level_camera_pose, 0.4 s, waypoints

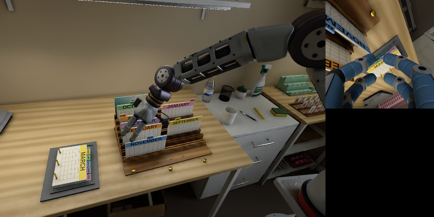R -74 486 496, -50 84 -21, -19 -34 -92, 11, tips 19 -13 146, 18 13 146, -18 14 147, -18 -14 147. Base. Camera 1458, 6 58 81, 100 -10 0
R481622374450584479481466408011t500500500i500500500m500500500r500500500 B500500500

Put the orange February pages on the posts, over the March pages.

R496620390471596505508507401010t500500499
